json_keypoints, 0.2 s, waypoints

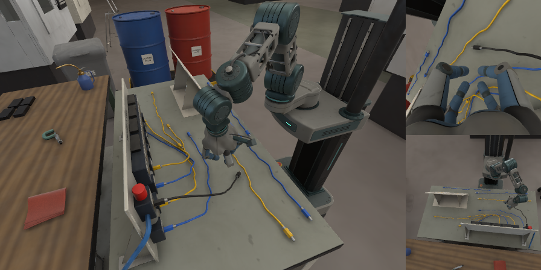R 517 205 135, -21 -25 -94, 98 -1 -22, 34, tips 0 -26 158, 27 0 158, 0 26 157, -26 0 158. Base. Camera 692 653 632, -18 -74 -65, -96 28 -6
{"arm": {"points": [542.4, 234.6, 247.9, 490.5, 204.8, 140.5, 542.8, 204.4, 128.8], "thumb": [0.0, -26.1, 157.7], "index": [26.6, 0.0, 157.7], "middle": [0.0, 26.5, 157.4], "ring": [-26.3, 0.0, 157.6]}, "base": [0.0, 0.0, 0.000]}

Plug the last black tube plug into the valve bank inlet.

{"arm": {"points": [543.4, 225.9, 234.9, 489.3, 207.2, 126.1, 541.3, 199.9, 114.8], "index": [27.3, 0.0, 157.4], "middle": [0.0, 26.9, 157.8], "ring": [-26.5, 0.0, 158.0]}, "base": [0.3, 0.0, 0.000]}
